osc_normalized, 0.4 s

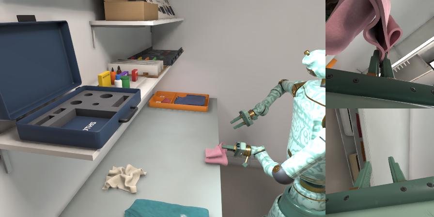R 424 -303 908, 82 23 -53, 52 13 85, 39. L 501 -45 877, 100 1 6, -5 56 83, 5. Base. Camera 609 1168 1606, 19 -90 -38, -98 -21 0

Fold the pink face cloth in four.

[0.000, 0.000, 0.000, 0.000, 0.000, 0.000, 0.30, -0.019, -0.116, -0.086, 0.344, 0.010, 0.021, 1.00, 0.000, 0.000, 0.000]
